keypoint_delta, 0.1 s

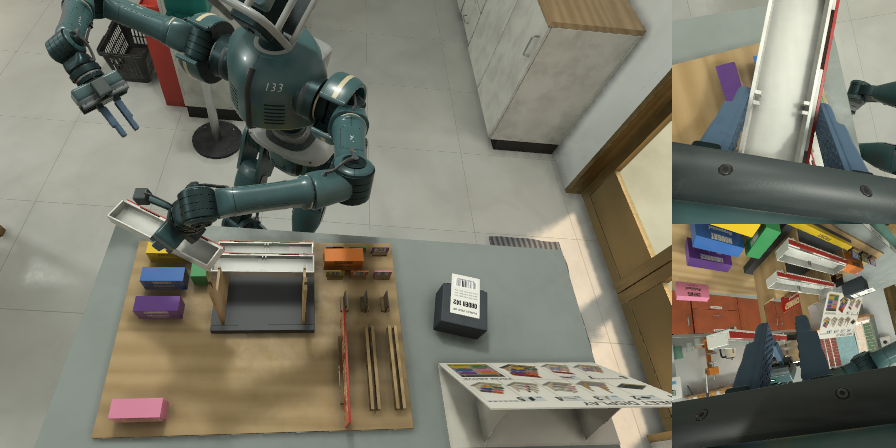R -425 761 732, 58 62 -53, 67 0 74, 22. L -285 795 470, -49 84 23, 43 1 90, 57. Base. Camera 1086, 7 84 54, 100 -9 0

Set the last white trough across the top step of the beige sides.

R500500500 L500500499496500492505500510 B506491544
